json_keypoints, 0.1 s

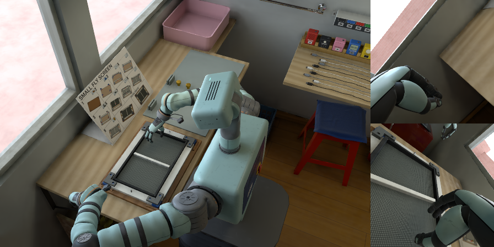R 423 -204 87, 0 0 -100, 54 84 1, 42, tips 13 12 104, 18 66 106, 4 66 105. L 518 250 127, 9 0 -100, -100 1 -9, 0, tips 12 -35 104, 18 -42 105, 4 -41 105. Base. Camera -140 699 1384, 28 -60 -75, -91 -42 0
{"right": {"points": [422.2, -204.2, 207.3, 406.3, -229.7, 87.2, 439.4, -177.8, 87.5], "thumb": [12.7, 12.1, 104.5], "index": [17.9, 66.2, 105.6], "middle": [3.6, 66.4, 105.3]}, "left": {"points": [507.6, 250.3, 246.2, 508.2, 250.1, 125.8, 528.1, 250.0, 127.6], "thumb": [12.0, -35.0, 103.8], "index": [18.1, -42.2, 105.1], "middle": [4.0, -40.9, 105.2]}, "base": [0.0, 0.0, 0.000]}

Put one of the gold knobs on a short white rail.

{"right": {"points": [426.8, -256.5, 206.8, 407.7, -279.9, 86.7, 447.0, -232.2, 87.0], "thumb": [12.9, 12.0, 104.3], "index": [18.6, 66.2, 105.6], "middle": [3.5, 66.6, 105.7]}, "left": {"points": [507.7, 250.3, 246.0, 508.3, 250.1, 125.6, 528.2, 250.0, 127.4], "thumb": [13.0, -38.8, 102.8], "index": [18.1, -39.3, 104.2], "middle": [4.0, -39.9, 104.8]}, "base": [0.1, 0.1, 0.000]}
